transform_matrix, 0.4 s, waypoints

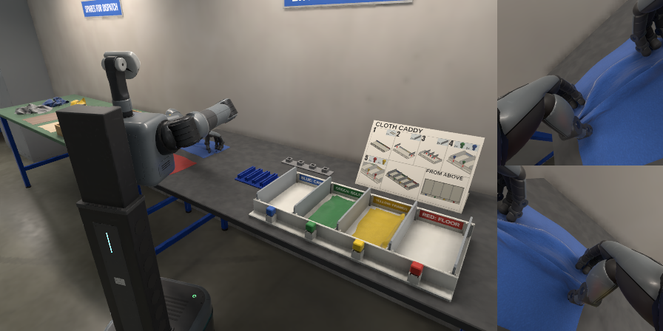R 691 -42 17, 0 0 -100, 91 -41 0, 44, tips 16 16 124, 26 76 125, 6 76 125, -15 73 121. L 766 124 17, 1 -1 -100, -91 43 -1, 42, tips 16 -16 124, 26 -72 125, 6 -77 125, -15 -71 121. Base. Camera -912 -798 728, 86 29 -43, 30 -95 -4
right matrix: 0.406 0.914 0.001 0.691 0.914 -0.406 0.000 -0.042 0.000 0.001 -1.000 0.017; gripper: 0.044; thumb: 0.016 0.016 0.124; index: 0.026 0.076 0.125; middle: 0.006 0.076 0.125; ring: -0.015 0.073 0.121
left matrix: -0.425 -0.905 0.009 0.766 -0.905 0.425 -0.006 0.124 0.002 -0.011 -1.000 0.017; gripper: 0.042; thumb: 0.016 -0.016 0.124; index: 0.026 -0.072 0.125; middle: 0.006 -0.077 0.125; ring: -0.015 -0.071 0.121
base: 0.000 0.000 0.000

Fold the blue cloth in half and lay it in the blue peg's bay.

right matrix: 0.408 0.913 -0.008 0.691 0.913 -0.408 0.001 -0.043 -0.002 -0.008 -1.000 0.011; gripper: 0.028; thumb: 0.018 0.031 0.123; index: 0.025 0.066 0.124; middle: 0.006 0.077 0.124; ring: -0.015 0.066 0.121
left matrix: -0.425 -0.905 -0.001 0.764 -0.905 0.425 -0.006 0.125 0.006 -0.001 -1.000 0.012; gripper: 0.024; thumb: 0.017 -0.031 0.123; index: 0.025 -0.061 0.124; middle: 0.006 -0.079 0.125; ring: -0.014 -0.065 0.121
base: 0.000 0.000 0.001
